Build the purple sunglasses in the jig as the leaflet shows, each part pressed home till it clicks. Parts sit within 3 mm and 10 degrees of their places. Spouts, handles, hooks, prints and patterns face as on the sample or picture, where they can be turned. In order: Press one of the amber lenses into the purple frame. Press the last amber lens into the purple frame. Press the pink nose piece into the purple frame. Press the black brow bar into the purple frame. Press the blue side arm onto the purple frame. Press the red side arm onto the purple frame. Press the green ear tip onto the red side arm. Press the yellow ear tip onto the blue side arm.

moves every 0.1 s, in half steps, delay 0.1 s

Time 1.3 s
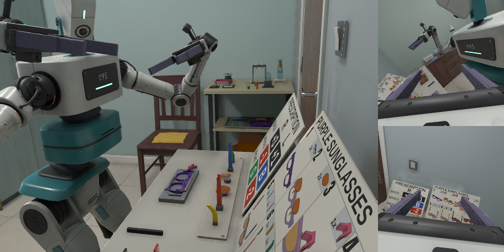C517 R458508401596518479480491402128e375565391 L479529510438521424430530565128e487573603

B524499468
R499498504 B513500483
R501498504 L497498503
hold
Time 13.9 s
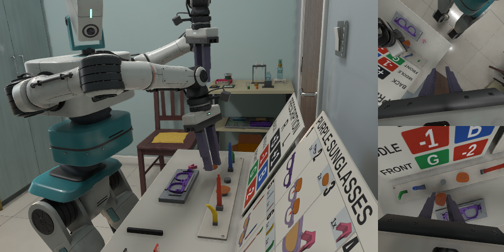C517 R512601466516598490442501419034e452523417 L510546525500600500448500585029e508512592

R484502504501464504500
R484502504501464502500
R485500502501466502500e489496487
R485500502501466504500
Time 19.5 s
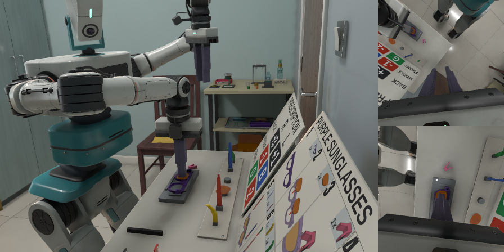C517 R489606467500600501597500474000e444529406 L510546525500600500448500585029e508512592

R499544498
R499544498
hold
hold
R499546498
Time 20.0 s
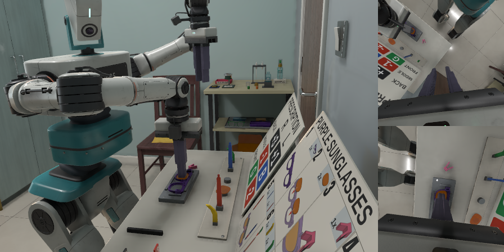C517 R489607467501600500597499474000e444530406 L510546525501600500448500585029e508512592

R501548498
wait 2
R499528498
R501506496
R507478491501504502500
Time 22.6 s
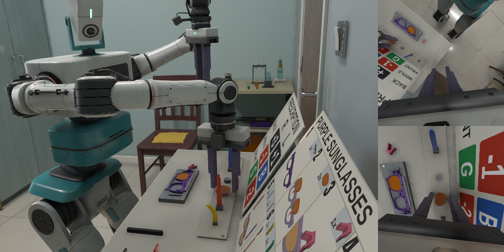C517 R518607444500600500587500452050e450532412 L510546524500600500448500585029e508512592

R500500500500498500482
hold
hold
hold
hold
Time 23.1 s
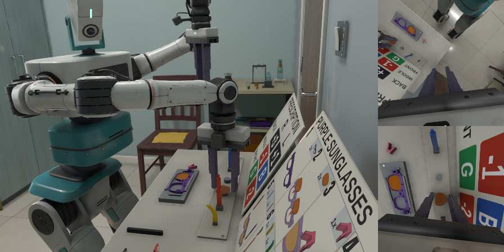C517 R518607444500600500588500452035e450532412 L510546524500600500448500585029e508512592

R500500500500500500496
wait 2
R500496500
R500492500500506500500
R500492500500528500500
R500496500500556500500
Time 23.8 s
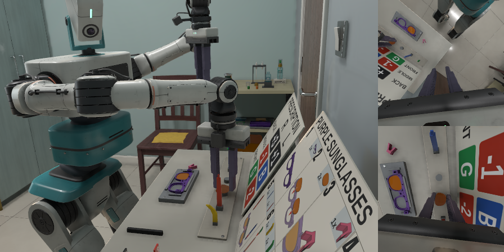C517 R518606444500600500587500451034e450532412 L510546524500600500448500585029e508512592

R500496500500580500500
R500496500500594500500
R500496500500600500500
R500496500500602500500
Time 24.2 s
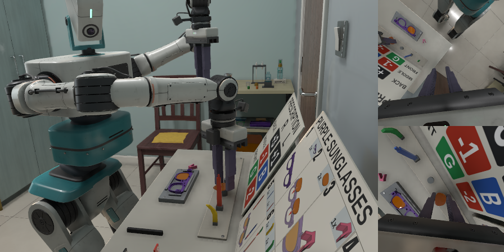C517 R518605444500600500549500413034e450531412 L510546524500600500448500585029e508512591

R500496500500602500500
R500496500500604500500
R500496500500604500500e499486502
R500496500500602500500
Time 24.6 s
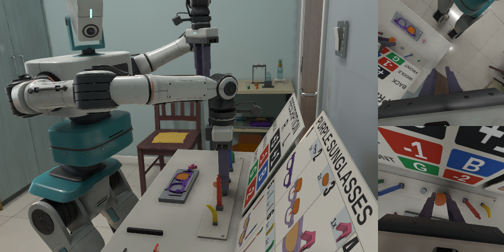C517 R518604444500600500474500403034e450530412 L510546524500600500448500585029e508512592

R500496500500602500500
R500498500500600500500
R500496500500588500500
R496494501500572500500
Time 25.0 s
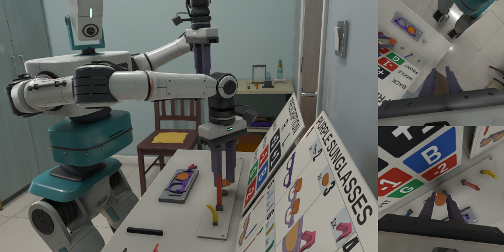C517 R518603444500600500415500448034e450527413 L510546524500600500448500585029e508512592

R476490504500552500500
R451488505500536500500
R431490508499530502500
R421494509501530502500e456476463
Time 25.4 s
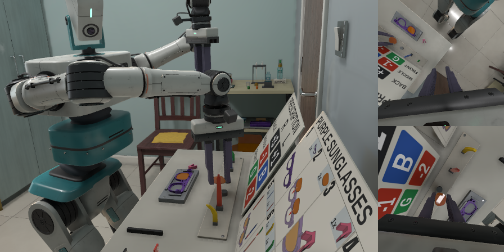C517 R513601445501600500401501487034e446524409 L510546525500600500448500585029e508512592

R414500510501530502500
R414502510499530502500
R423506510499528502500
R434512507501526502500
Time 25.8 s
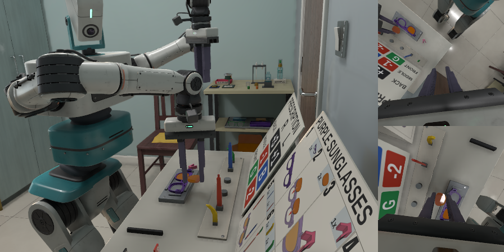C517 R495601447501600500401501510034e436520401 L510546524500600500448500585029e508512592

R455516506501518502500
R474516503499512502500
R489510501
R496504501500502500500
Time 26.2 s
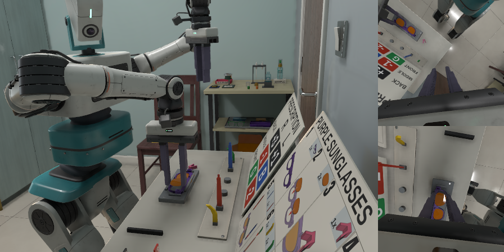C517 R484604448500600500403500525034e431520398 L510546524500600500448500585029e508512592

hold
R500500500
hold
R502502499500498500500
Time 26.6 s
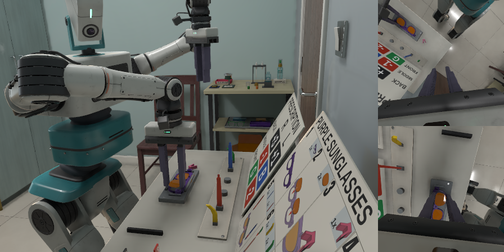C517 R484604448500600500403500526034e431520398 L510546524500600500448500585029e508512592

R502506499
R501510498
R500510500500500500510
R500506500500500500507
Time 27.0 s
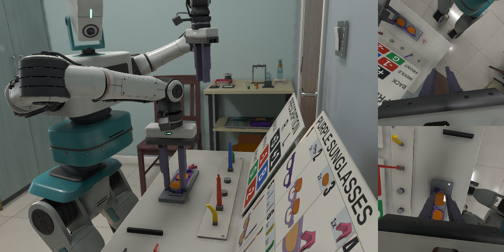C517 R484605448500600500403500525034e431521397 L510546524500600500448500585029e508512592

hold
hold
hold
hold
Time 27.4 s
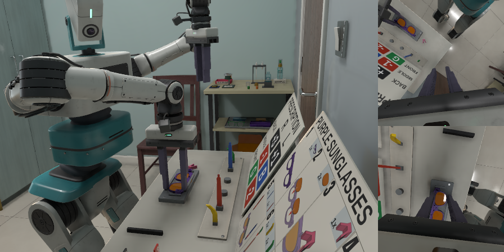C517 R484606448500600500403500525041e431521398 L510546524500600500448500585029e508512592

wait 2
R500496500
R500494500500500500460
R500494500
hold
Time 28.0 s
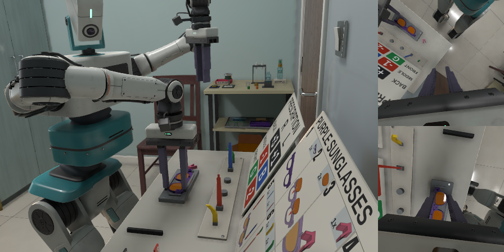C517 R484605448500600500403500525041e431521397 L510546524500600500448500585029e508512591

hold
hold
hold
hold
hold
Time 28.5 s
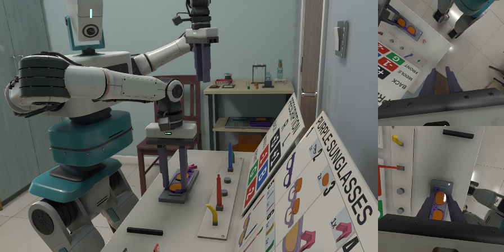C517 R484605448500600500403500525030e431520397 L510546524500600500448500585029e508512592

hold
hold
R499502502
R502504509
R505510514
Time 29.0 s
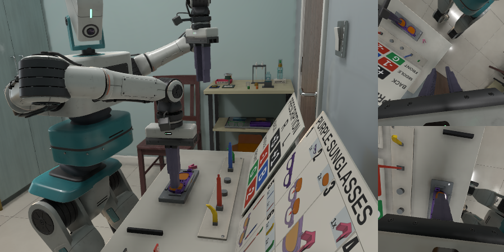C517 R484605448500600500403500525000e431521398 L510546524500600500448500585029e508512592

R503518511
R501526504
R499536502
R499544502
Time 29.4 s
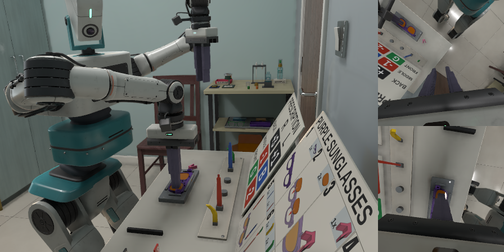C517 R485606450501600499403501525000e433521399 L510546525500600500448500585029e508512591

R499544502
hold
hold
R499544502
R499542502 L505502495
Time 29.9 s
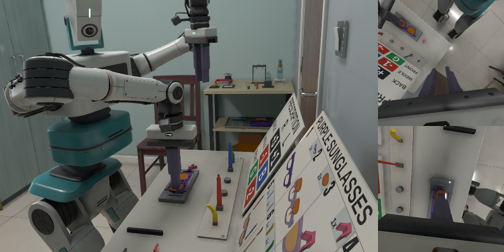C517 R485607450501600499403501525000e433521399 L510546525500600500448500585029e508512592

R499526502 L500514485e498494499
R500506500 L494532476e497488497
R499476496499498502500 L488548461e494480492
R499442487496498501500 L480562451e494474484
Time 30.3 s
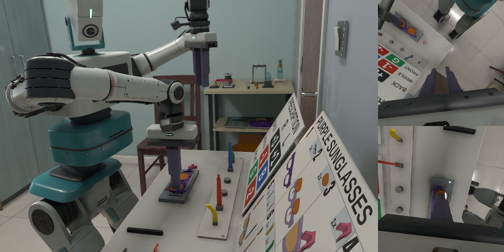C517 R485606450499600499403500525000e433521399 L509551521500600500448500585029e508511591

R496416470489500501500 L475570448e504488472
R493412450484500504540 L474574443e513506462
R490416437482500505540 L475578441498498501500
R490418431482500505540 L475578441
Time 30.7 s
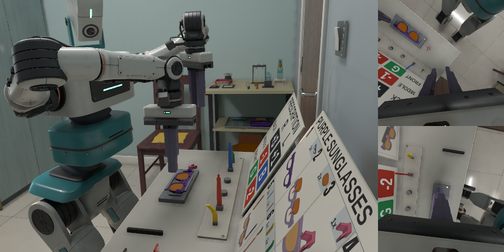C517 R484589442498600491403500524000e430514399 L504566509500600500448500585029e508509585

R489420426482500505540e474460503 L475576441
R490422425480500505540 L475578441
R489422426480500505540 L474578443
R489424426479500507540 L475578448
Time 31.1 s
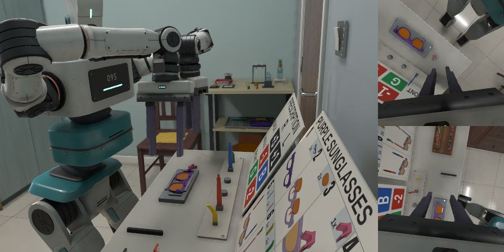C517 R481571426495597477403500524068e423505399 L498583497500600500447500585029e512514572

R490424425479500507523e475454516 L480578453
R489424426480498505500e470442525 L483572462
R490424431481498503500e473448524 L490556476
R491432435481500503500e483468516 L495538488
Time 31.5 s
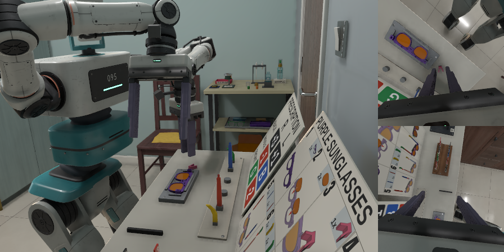C517 R479555410491593464403500523101e418496402 L494599487500600500447500585029e513521560

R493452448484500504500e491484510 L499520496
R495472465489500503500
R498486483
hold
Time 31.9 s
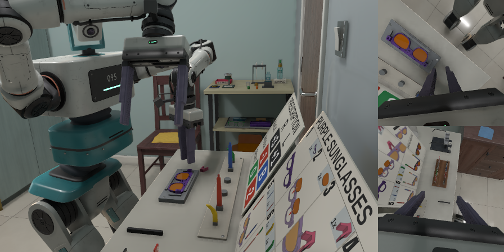C517 R477545400489589455403500523101e415492404 L493603486500600500447500585029e513524558

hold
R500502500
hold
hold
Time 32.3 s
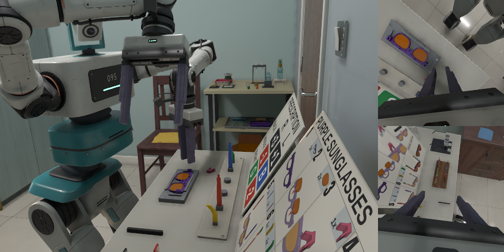C517 R477545400489588455403500523101e415491404 L493603486500600499447500585029e513524558

L503500497498498506500
L508500494495494511500
L515500490489490516500
L520500487486488519500
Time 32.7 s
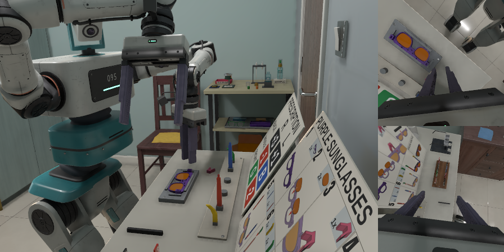C517 R477545400489588455403500523101e415491404 L495603485494600497445500583029e514525560

L521500485483486522500
L521498483482486522500
L525496484482486522500
L525496484482486522500e503528536
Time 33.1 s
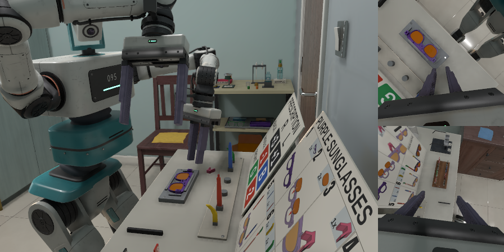C517 R477545400489588455403500523101e415491404 L499602482479596483436500577029e515531567

L526498482480484521500e501528534
L524496482480484521500e500528531
L523496484480486519500
L523498485481488516500
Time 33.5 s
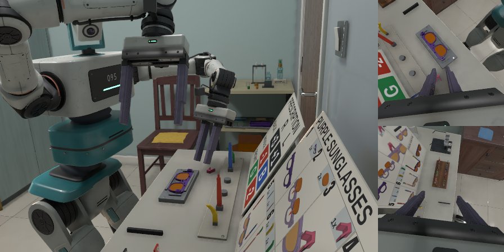C517 R477545400489588455403500523101e415491404 L505601478467588466428500569029e516538574

L515500490486490513500
L510500494492494508500
hold
L502500499
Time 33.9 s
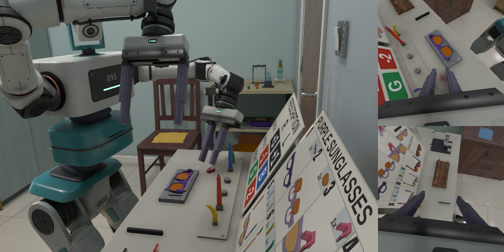C517 R477545400489588455403500523101e415491404 L508601476462582456424500565029e515543578

L500502500500500500500
hold
hold
L500500500
L500508500500498500500
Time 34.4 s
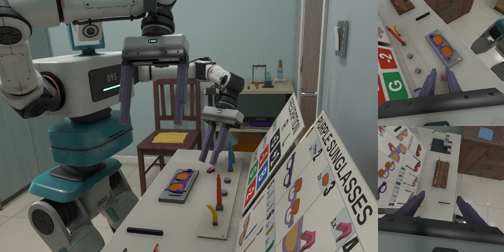C517 R477545400489588455403500523101e415491404 L508601476462582456424500565029e515543579

L498522499
L498532499500498500500
L498532499
L500522500
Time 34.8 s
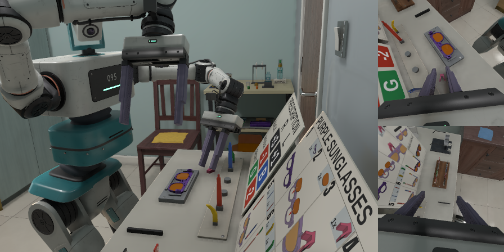C517 R477545400489588455403500523101e415491404 L508606476463582456423500564029e515545579

L500510500
hold
hold
L500500500500500500471
hold
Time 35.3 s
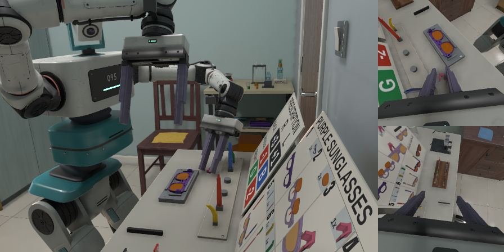C517 R477545400489588455403500523101e415491404 L507608476463582456423500564029e515546579

hold
hold
hold
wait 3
L502488499500494500500
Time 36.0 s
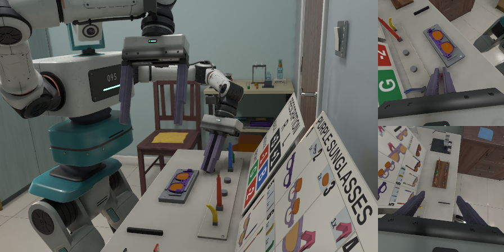C517 R477545400489588455403500523101e415491404 L507608476463582456423500564012e515546579

L502474499500486500500
L501464496500478500500
L500460494500470500500
L500462492498466499500
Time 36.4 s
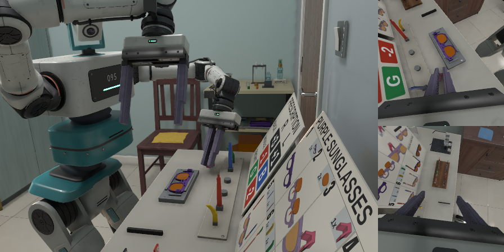C517 R477545400489588455403500523101e415491404 L508603475469582451416500554012e515544581

L496470491499464502500
L495480488499464502500
L494486486500464500500e499468504
L490494485500464500500e499466496
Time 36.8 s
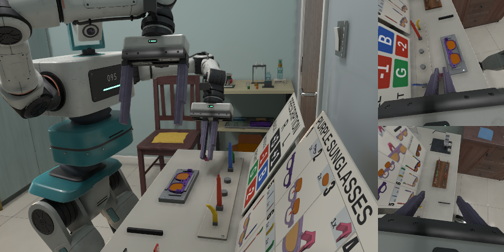C517 R477545400489588455403500523101e415491404 L507597473483581445404500529012e514538585

L488500482500464500500
L488504482500464500500
L488500482500462500500
L488500484500462500500
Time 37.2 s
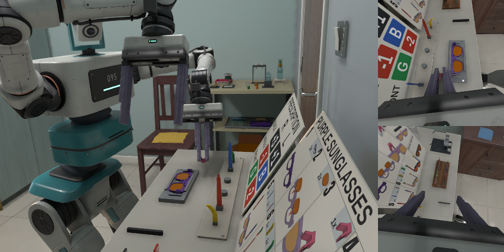C517 R477545400489588455403500523101e415491404 L505597469499581442400500502012e514532583

L488502484501462502500
L490502485499462502500
L490502485500464500500
L489502487500464500500
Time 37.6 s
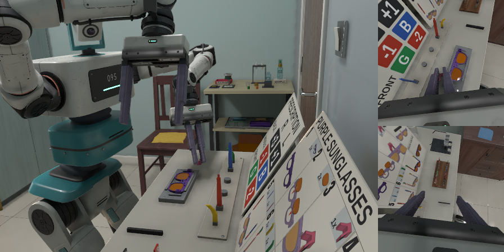C517 R477545400489588455403500523101e415491404 L502597466515582444403500475012e515529576

L487502486500462500500e500494446
L487502486500462500500e497492441
L489500487500462500500
L489500487500462500500
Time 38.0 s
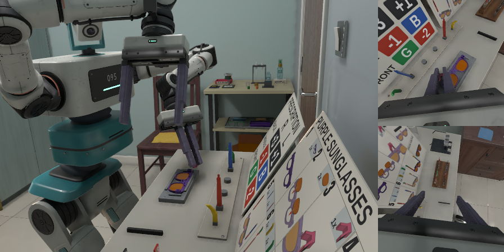C517 R477545400489588455403500523101e415491404 L500597463529582450414500449012e515528564

L487502486500464500500
L487502488500464500500
L487502488500464500500
L487502488500464500500
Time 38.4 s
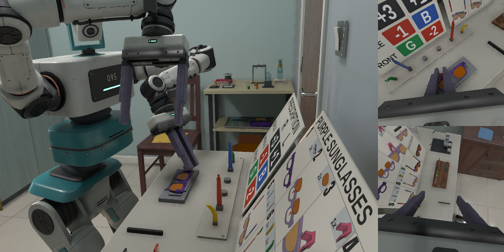C517 R477545400489588455403500523101e415491404 L497597460542582460431500428012e512529549

L487502488500464500500
L486504490500464500500
L486506490500464500500
L488510492500466500500e469504446
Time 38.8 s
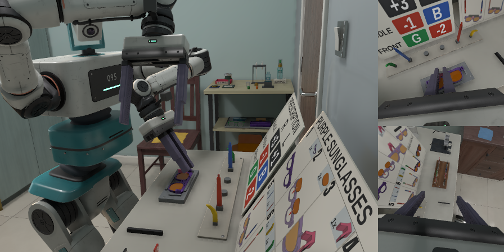C517 R477545400489588455403500523101e415491404 L494598458551582473453500412012e507530535

L489512495498468499500
L495514496498476499500
L498514499500484500500
hold
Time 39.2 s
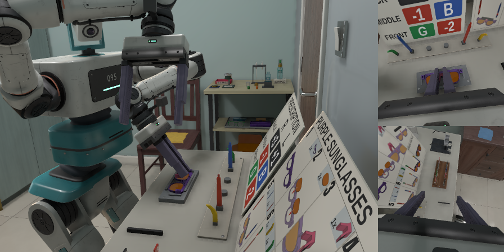C517 R477545400489588455403500523101e415492404 L492601457556581484473499404012e501532526

L500504500500498500500
hold
hold
L498504499
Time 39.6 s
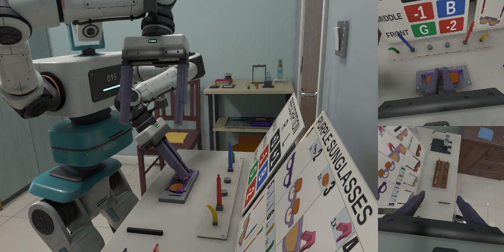C517 R477545400489588455403500523101e415491404 L492602457556581485475500403012e500533524

L498508499
L500512500
L501512498
hold
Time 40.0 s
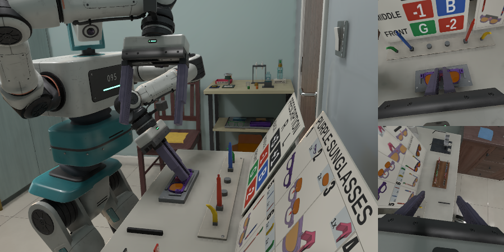C517 R477545400489588455403500523101e415491404 L492604457556581485475500403012e500534524

L500504500
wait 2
L500514500
L500526500
L500536500
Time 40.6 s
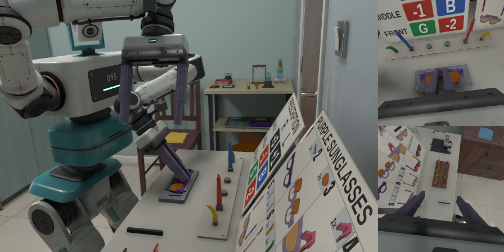C517 R477545400489588454403500523101e415491404 L492604457557581485475499403012e500534524

L500542500
L500544500
hold
hold
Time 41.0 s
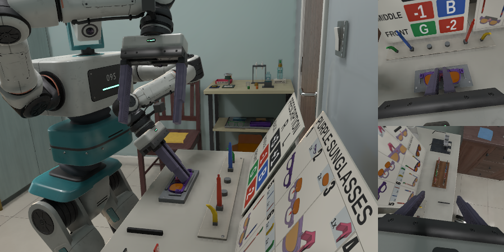C517 R477545400489588454403500523101e415491404 L492604457559579484476499403012e500535523

L503504497500500500500
hold
hold
L503504497499500502500
